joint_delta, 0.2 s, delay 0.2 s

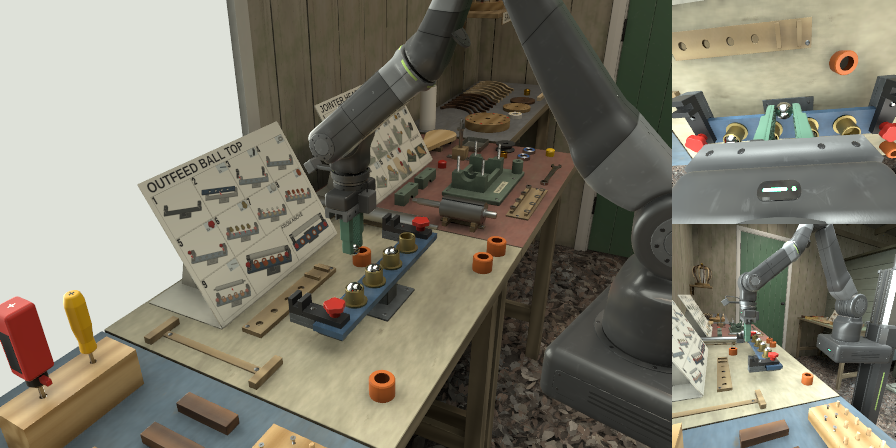R joints -17 47 84 1 49 3, 575 94 113, 0 1 -100, 24 -97 -1, 24. Torso joints 502. Base. Camera -100 785 633, 65 -62 -44, -71 -70 -4

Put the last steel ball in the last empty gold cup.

R592454557497492411491
